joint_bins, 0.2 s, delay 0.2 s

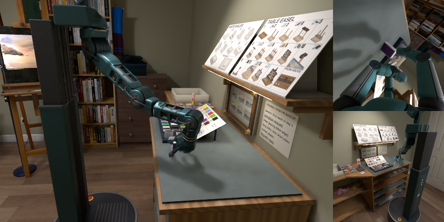R joints 39 49 38 10 -99 -140, 469 -196 876, -17 80 -57, -12 56 82, 42, tips 0 30 107, 25 15 152, -26 15 153. Torso joints 674. Base. Camera 294 -1091 1361, 12 94 -32, 99 -12 3

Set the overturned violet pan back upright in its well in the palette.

126 121 134 128 129 130 73 128 128 128 128 128 128 128 128 128 128 128 128 128
